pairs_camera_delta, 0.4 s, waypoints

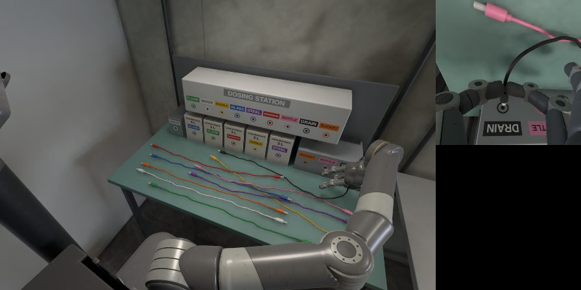R 547 175 945, 7 51 86, -94 -25 23, 0, tips 0 -18 159, 30 94 176, 0 5 162, -30 95 176. Base. Camera 1648, -2 -76 -65

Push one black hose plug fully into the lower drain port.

position x=+6 y=+0 z=+16 rotation rx=+0.0 ry=+0.3 rz=-0.2 thumb thumb_x=+0 thumb_y=+21 thumb_z=-15 index index_x=+0 index_y=+1 index_z=+0 middle middle_x=+0 middle_y=-33 middle_z=-29 ring ring_x=+0 ring_y=+0 ring_z=+0 | base forward=+0 left=+0 turn_left=+0.0
